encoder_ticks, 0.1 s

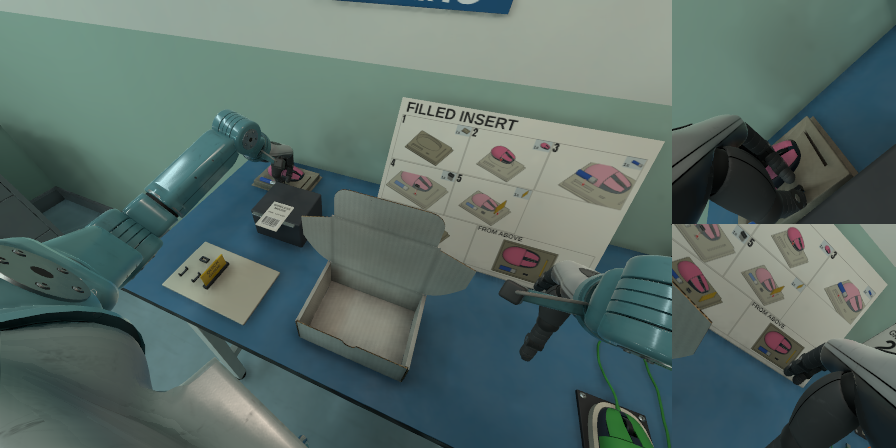R joints 94 30 -90 125 -133 93 -87, 470 -73 122, 0 0 -100, 100 0 0, 96, tips 15 -12 123, 21 106 124, 4 106 125. L joints 30 49 -2 87 40 -69 14, 559 509 35, 2 0 -100, -97 -25 -2, 4, tips 16 -34 124, 16 -61 125, 6 -45 63. Torso joints 248. Base. Head 36 47. Camera 157 47 502, 55 41 -73, 59 -81 0
3123,2393,1023,3465,538,3104,1060,96,15,-12,123,21,106,124,4,106,125,2387,2605,2029,3034,2502,1267,2204,4,16,-34,124,16,-61,125,6,-45,63,248,0,0,2048,2461,2578

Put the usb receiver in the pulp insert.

3123,2393,1023,3465,538,3104,1060,96,15,-12,123,21,106,124,4,106,125,2401,2617,2033,3050,2511,1239,2209,5,16,-33,124,16,-62,125,6,-44,68,248,0,0,2048,2461,2578
